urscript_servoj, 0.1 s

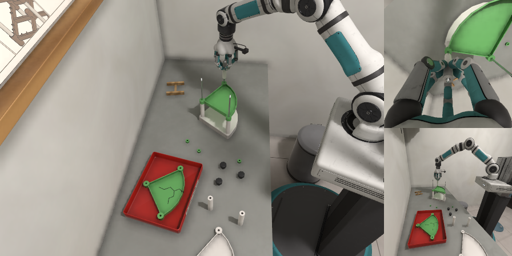R joints 21 46 76 0 57 -51, 663 -230 248, 0 0 -100, 87 50 0, 15, tips 0 -15 146, 14 -4 146, 9 13 146, -9 13 146, -14 -5 145. Torso joints 706. Base. Camera 233 787 1110, 34 -54 -77, -88 -48 -5
servoj([0.3645, 0.8105, 1.3343, -0.0010, 0.9956, -0.8882])
rq_move(231)
set_thumb([0.000, -0.015, 0.146])
set_index([0.014, -0.004, 0.146])
set_middle([0.009, 0.013, 0.146])
set_ring([-0.009, 0.013, 0.146])
set_little([-0.014, -0.005, 0.145])
set_torso([0.706])
set_base([0.000, 0.000, 0.0000])

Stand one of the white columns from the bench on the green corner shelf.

servoj([0.3645, 0.8420, 1.3391, -0.0010, 0.9575, -0.8879])
rq_move(254)
set_thumb([0.000, -0.008, 0.142])
set_index([0.008, -0.002, 0.143])
set_middle([0.006, 0.005, 0.141])
set_ring([-0.005, 0.004, 0.141])
set_little([-0.006, -0.001, 0.141])
